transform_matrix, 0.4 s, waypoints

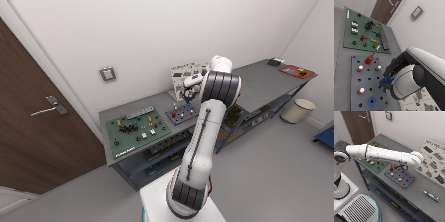R 522 -341 139, 3 1 -100, 59 80 3, 18, tips 21 45 176, 33 84 178, 9 84 177, -14 61 80, -31 59 72. Base. Head -28 45. Camera 13 116 658, 63 -34 -70, -47 -88 0
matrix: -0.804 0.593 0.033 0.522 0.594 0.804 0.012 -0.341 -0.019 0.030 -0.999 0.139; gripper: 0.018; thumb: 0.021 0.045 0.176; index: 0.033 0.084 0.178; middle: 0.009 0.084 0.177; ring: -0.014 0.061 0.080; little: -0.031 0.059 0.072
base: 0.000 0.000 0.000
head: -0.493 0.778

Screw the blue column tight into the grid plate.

matrix: -0.857 0.514 0.014 0.507 0.515 0.857 0.012 -0.391 -0.006 0.017 -1.000 0.091; gripper: 0.003; thumb: 0.023 0.067 0.169; index: 0.032 0.073 0.174; middle: 0.009 0.073 0.173; ring: -0.014 0.062 0.079
head: -0.492 0.778
